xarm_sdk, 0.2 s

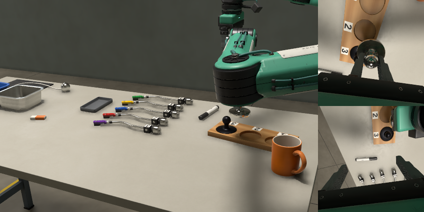R 607 -13 286, 0 0 -100, 0 100 0, 110. L 531 109 138, 2 1 -100, 0 100 1, 29. Camera 141 1229 594, 49 -79 -36, -86 -51 -5
right.set_servo_cartesian([606.8, -13.4, 285.7, -179.9, -0.2, -180.0])
right.set_gripper_position(850)
left.set_servo_cartesian([531.3, 108.9, 137.9, 179.6, 1.3, -180.0])
left.set_gripper_position(225)

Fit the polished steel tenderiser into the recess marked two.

right.set_servo_cartesian([606.7, -13.3, 286.0, -180.0, -0.1, -180.0])
left.set_servo_cartesian([506.2, 84.1, 127.0, 179.8, 1.1, -180.0])
left.set_gripper_position(149)
